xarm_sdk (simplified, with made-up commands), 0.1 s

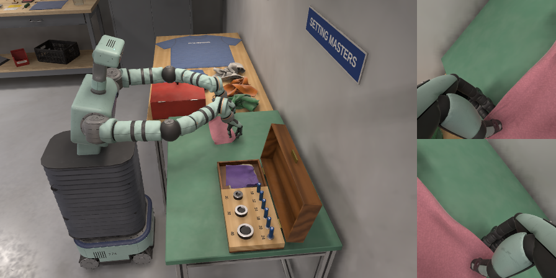R 713 -93 871, -18 -1 -98, 98 6 -18, 9, tips 13 28 104, 18 48 106, 4 50 105. L 712 91 871, -17 0 -99, -99 2 17, 9, tips 13 -28 104, 18 -48 106, 3 -50 105. Base. Camera 482 -1397 1847, 7 80 -60, 100 -10 -2
right.set_servo_cartesian([713.2, -93.0, 871.3, -169.7, 0.0, 93.2])
right.set_gripper_position(93)
right.move_thumb(12.7, 27.6, 104.2)
right.move_index(18.3, 48.5, 105.5)
right.move_middle(3.6, 49.5, 104.9)
left.set_servo_cartesian([712.4, 90.7, 870.5, 170.4, -0.1, -91.4])
left.set_gripper_position(90)
left.move_thumb(12.7, -27.9, 103.9)
left.move_index(18.0, -48.0, 105.8)
left.move_middle(3.3, -50.1, 105.1)
base.move(0.0, 0.0, 0.0)

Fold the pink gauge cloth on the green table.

right.set_gripper_position(247)
right.move_thumb(12.9, 20.9, 105.0)
right.move_index(17.3, 57.5, 104.5)
right.move_middle(3.6, 56.9, 105.6)
left.set_gripper_position(242)
left.move_thumb(13.1, -21.2, 103.9)
left.move_index(18.1, -57.0, 104.8)
left.move_middle(3.2, -56.6, 105.3)
